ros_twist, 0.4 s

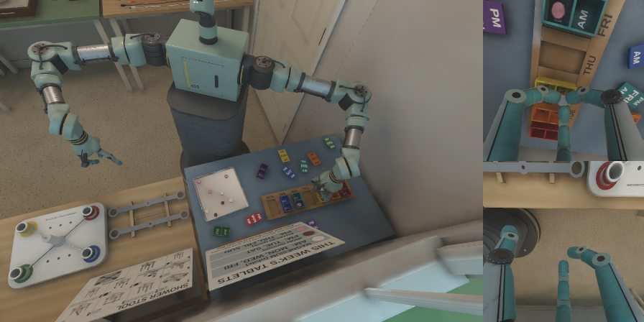R 443 -365 100, 0 0 -100, 1 -100 0, 62, tips 0 -85 146, 13 8 147, -14 8 147. L 326 591 51, 0 0 -100, -32 -95 0, 11, tips 0 12 131, 12 -6 132, -13 -7 132. Base. Camera 759 252 959, -47 -4 -88, -22 97 7

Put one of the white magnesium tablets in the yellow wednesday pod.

right_twist: {linear: {x: 0.000, y: 0.000, z: 0.000}, angular: {x: 0.00, y: 0.00, z: 0.00}}
right_gripper: {position: 0.061}
right_thumb: {thumb_x: 0.000, thumb_y: 0.000, thumb_z: 0.000}
right_index: {index_x: 0.000, index_y: 0.000, index_z: 0.000}
right_middle: {middle_x: 0.000, middle_y: 0.000, middle_z: 0.000}
left_twist: {linear: {x: -0.001, y: 0.000, z: -0.001}, angular: {x: 0.00, y: 0.00, z: 0.00}}
left_gripper: {position: 0.000}
left_thumb: {thumb_x: 0.000, thumb_y: 0.000, thumb_z: 0.000}
left_index: {index_x: 0.000, index_y: 0.000, index_z: 0.000}
left_middle: {middle_x: 0.000, middle_y: 0.000, middle_z: 0.000}
cmd_vel: {linear: {x: 0.000, y: 0.000}, angular: {z: 0.000}}
